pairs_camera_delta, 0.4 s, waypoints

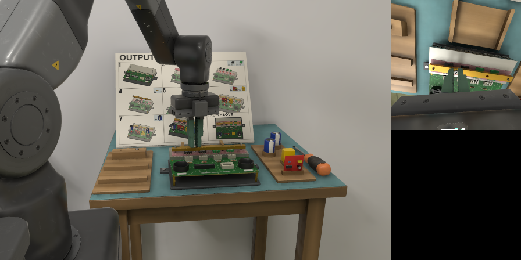R -1 30 860, 0 95 30, 94 -11 34, 8. Base. Camera 360, 0 -95 -30

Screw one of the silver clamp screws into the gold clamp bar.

position x=+1 y=+0 z=+1 rotation rx=-0.2 ry=+42.6 rz=+13.7 grip=-8 | base forward=+0 left=+0 turn_left=+0.0
